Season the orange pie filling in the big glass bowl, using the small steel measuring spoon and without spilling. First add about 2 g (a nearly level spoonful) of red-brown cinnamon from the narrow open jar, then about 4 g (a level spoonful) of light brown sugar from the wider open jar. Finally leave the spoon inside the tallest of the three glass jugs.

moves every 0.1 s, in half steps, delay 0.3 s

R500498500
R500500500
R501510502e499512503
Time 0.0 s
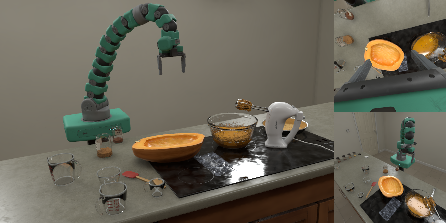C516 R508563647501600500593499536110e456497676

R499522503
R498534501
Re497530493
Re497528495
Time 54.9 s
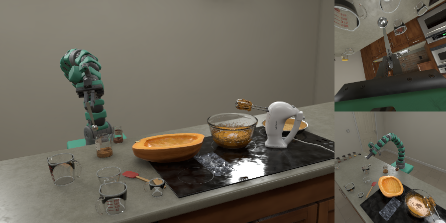C516 R418583568507560420600491503013e379540670

R424550454512504508500
R428550458514502507500
R436542461511502506500
R454526473507502506500
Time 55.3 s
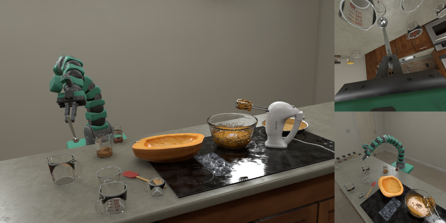C516 R400593557503569427600496501013e370548659

R475512483
R492504493502502504500
R499498498
hold
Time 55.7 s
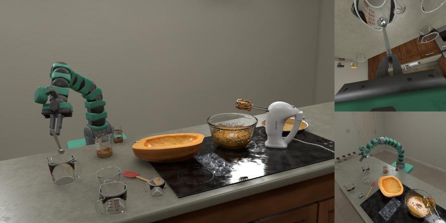C516 R388603549501574433600499500013e368554651

hold
hold
hold
R501504502
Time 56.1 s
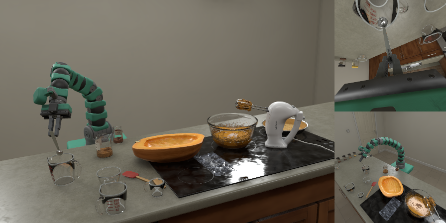C516 R387603549499575434600500499013e369554650

R500516504
R499534507499498498500
R497548512
R494558516
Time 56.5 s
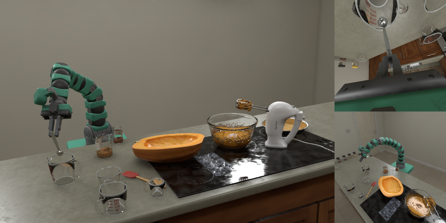C516 R387604549499575434600500499013e369554650

R497566517
R496562515
R498550514
R500536513
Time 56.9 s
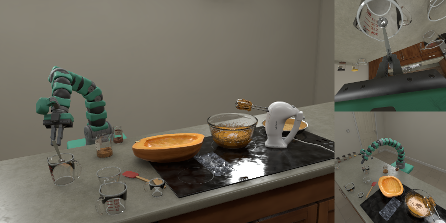C516 R387616551500574433600500500013e365558651

R501532511
R497526508
R499522507
R501516506
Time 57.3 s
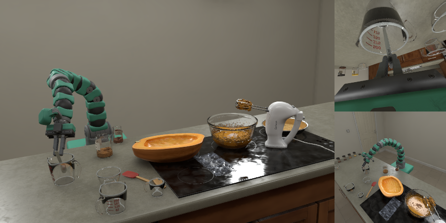C516 R387627554500574433600500500013e362562651

R500508504
R499502503
hold
hold
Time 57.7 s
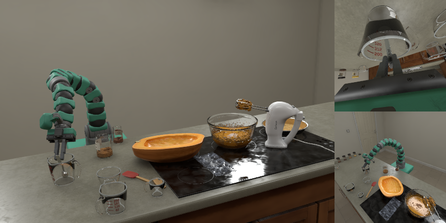C516 R387632555500575433600499500013e362564651

hold
R500498500501500502513
hold
hold
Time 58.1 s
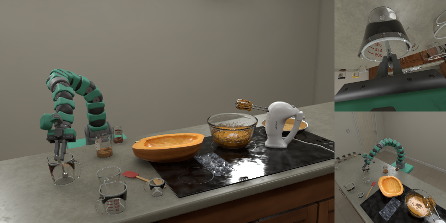C516 R387632556500575433600499500013e361564651

hold
hold
hold
hold
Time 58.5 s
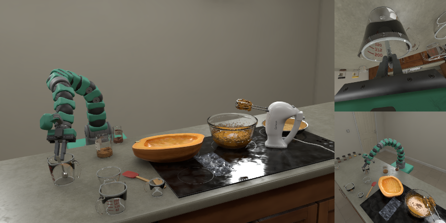C516 R387632555500575434600500500013e362564651

hold
hold
hold
R499494503
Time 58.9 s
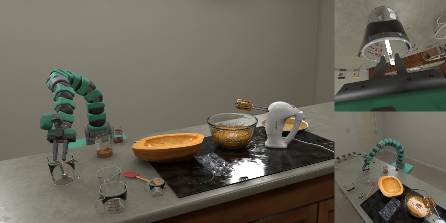C516 R387632555500575434600500500026e362564651

R500488504
R501478506
R500464509
R500448515499500498508
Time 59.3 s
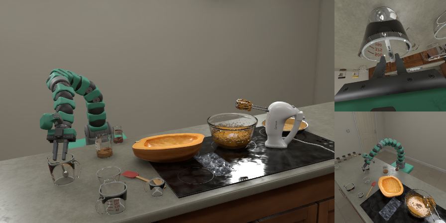C516 R386632556500575434600500500026e362564651

R501432526
R499422536500500500515
R501418541
R501422541501500502509
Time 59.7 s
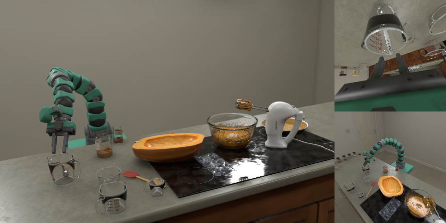C516 R386623558500575433600499500034e361561654

R500430538
R500448529500500500503
R498464521
R501478511
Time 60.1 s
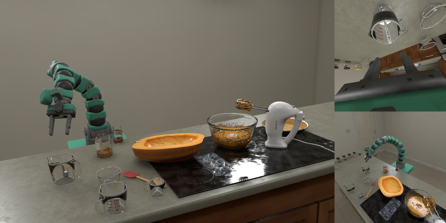C516 R387606567500574433600500500057e360553664

hold
hold
hold
hold
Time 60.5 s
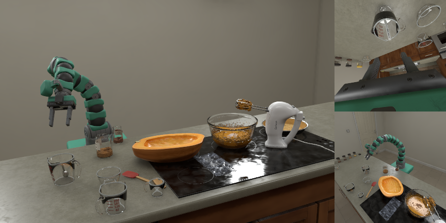C516 R387599571500574433600500500060e359549668

hold
hold
hold
hold
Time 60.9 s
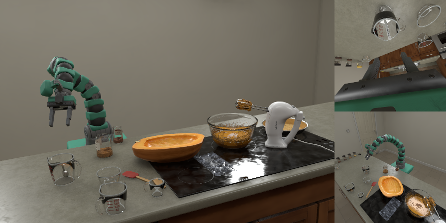C516 R387600571500574433600500500060e359549668

hold
hold
hold
hold
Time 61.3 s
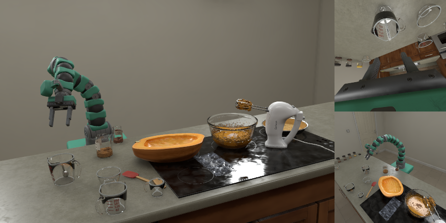C516 R387600571500574433600500500060e359549668

hold
hold
hold
hold
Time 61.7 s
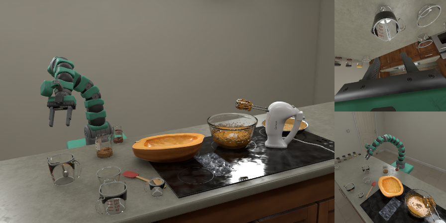C516 R387600571500574433600500500060e359549668

hold
hold
hold
hold
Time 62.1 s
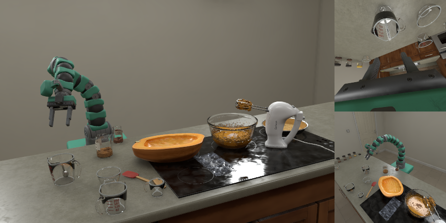C516 R387600571500574433600500500060e359549668

done
